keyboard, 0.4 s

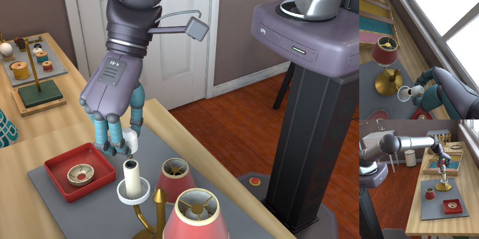R -81 363 428, 7 99 12, -47 14 -87, 23, tips 15 27 124, 24 65 126, 6 66 125, -11 42 57, -22 41 52. Base. Camera 608, 0 60 80, 100 0 0

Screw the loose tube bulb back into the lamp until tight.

> f17 s2 k1 l1 x15
